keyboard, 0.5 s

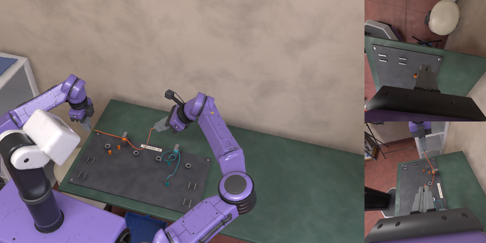R -44 975 883, -68 71 18, 26 0 97, 2. L -334 1092 979, 9 100 -1, 26 -1 96, 2. Base. Camera 1196, 3 73 68, 100 -4 0

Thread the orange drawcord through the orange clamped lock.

R> a9 f45 w11 x2 L> a22 f17 s59 x2
